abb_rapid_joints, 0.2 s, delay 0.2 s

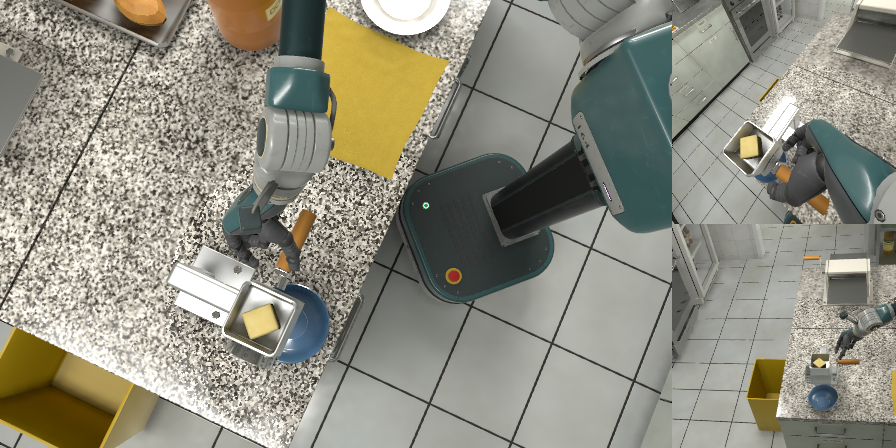R joints 109 44 -113 112 -101 49 -61, 541 -17 1206, -7 68 -73, 81 -39 -44, 33, tips 15 14 125, 15 79 126, 6 44 74, -10 40 66, -22 40 59. Torso joints 885. Camera 481 68 2055, -5 -12 -99, -94 35 0
MoveAbsJ [109.0,43.9,-113.2,112.4,-101.0,49.3,-60.6], vmax, fine, tool0;
g_MoveTo 32.7;
Set_thumb [14.8,13.8,124.5];
Set_index [14.5,79.4,125.6];
Set_middle [6.3,43.6,73.9];
Set_ring [-9.6,40.1,65.8];
Set_little [-21.7,39.5,59.1];
Set_torso [885.4];

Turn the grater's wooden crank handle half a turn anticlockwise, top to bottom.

MoveAbsJ [107.9,49.4,-112.4,115.1,-94.6,51.1,-51.8], vmax, fine, tool0;
g_MoveTo 32.5;
Set_thumb [14.7,13.6,124.5];
Set_index [14.9,79.6,125.1];
Set_middle [6.3,43.6,74.0];
Set_ring [-9.6,40.2,65.9];
Set_little [-21.5,39.5,58.7];
